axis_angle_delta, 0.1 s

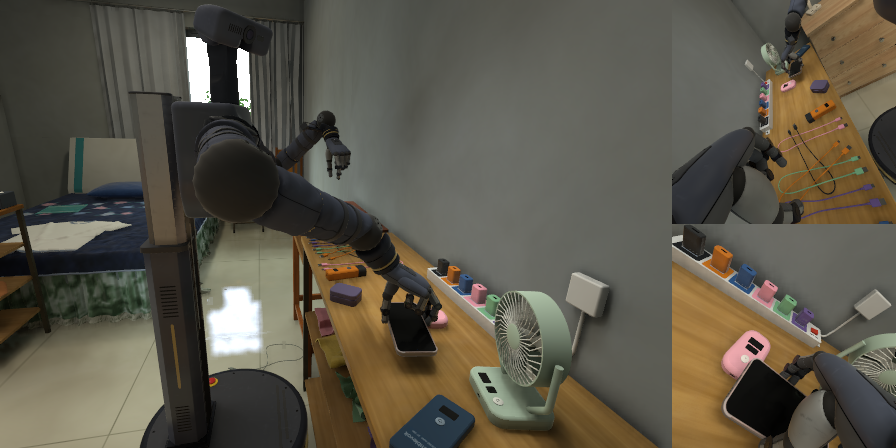R 429 -369 58, 0 0 -100, 98 -17 0, 73, tips 15 2 125, 24 90 125, 6 91 125, -10 42 56, -22 42 51. L 400 269 274, 0 0 -100, -29 96 0, 28, tips 15 -17 124, 15 -76 125, 7 -43 74, -10 -40 66, -21 -39 60. Base. Camera 139 -950 442, 21 94 -28, 98 -21 3

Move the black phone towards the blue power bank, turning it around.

right position: -0.5 -1.7 0.0; rotation: -0.04 0.01 -1.00 9.6; gripper: 5.9; thumb: 0.2 3.2 -0.3; index: -0.1 -2.0 -0.1; middle: 0.0 -1.2 -0.1; ring: 0.0 0.0 0.0; little: 0.1 0.0 0.1
left position: 0.0 0.0 0.0; gripper: 2.8; thumb: 0.0 0.0 0.0; index: 0.0 0.0 0.0; middle: 0.0 0.0 0.0; ring: 0.0 0.0 0.0; little: 0.0 0.0 0.0
base: 0.0 0.0 0.0
